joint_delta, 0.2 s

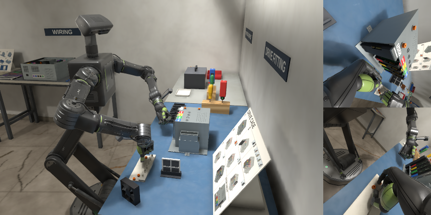R joints 51 83 -79 107 118 -57 -89, 308 -326 20, 0 1 -100, -9 100 1, 9, tips 18 30 106, 18 64 108, 7 43 74, -10 40 66, -21 39 59. L joints 63 40 -98 114 -147 17 -6, 408 -63 111, -1 -100 4, -53 4 85, 0, tips 15 -44 124, 22 -54 126, 4 -51 125, -13 -51 121, -28 -53 109. Torso joints 421. Base. Camera 457 -1319 676, -5 93 -37, 100 4 -3

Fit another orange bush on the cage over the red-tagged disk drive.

R501498501501498499504499t500500500i500500500m500500500r500500500l500500500 Lt500497499i499502500m500501500r500500500l500500500 B500500500
